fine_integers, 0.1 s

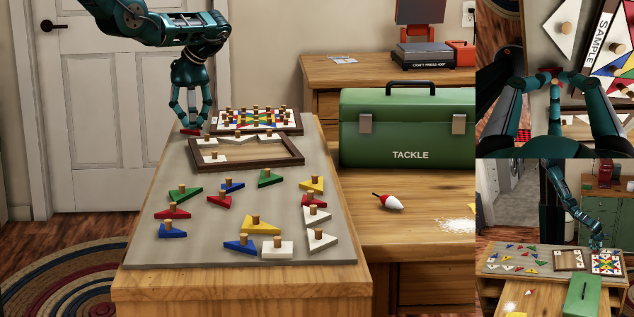R 365 372 940, 0 0 -100, 92 -39 0, 16, tips 0 -16 153, 14 8 153, -15 9 153. Base. Camera 524 -1511 1407, -3 96 -29, 100 2 -3
36455,37182,94023,26180,17360,30,1594,0,-1559,15281,1393,804,15310,-1483,856,15295,0,0,0

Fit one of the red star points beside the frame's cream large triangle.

36457,37191,93567,26185,17355,62,587,0,-974,15280,802,509,15308,-986,558,15290,8,0,3
